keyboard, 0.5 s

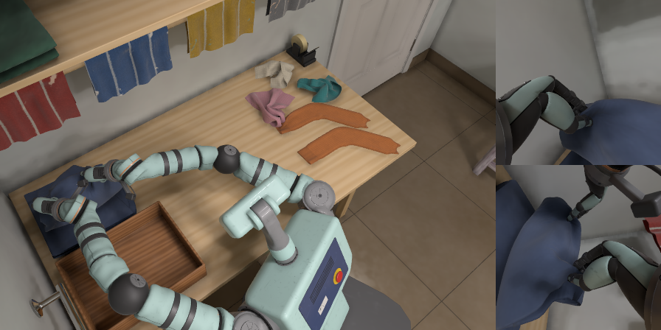R -458 1090 689, -35 81 47, -94 -28 -21, 3, tips 13 34 103, 18 49 107, 4 49 105. L -581 1092 597, -35 81 47, 93 33 13, 4, tips 12 -20 104, 17 -35 103, 4 -37 105. Base. Camera 2052, 1 83 56, 100 -2 0

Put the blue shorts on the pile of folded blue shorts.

R> d20 f39 s27 k8 l5 x3 L> d20 f39 s28 k8 l6 x4 thumb 0 -1 -1
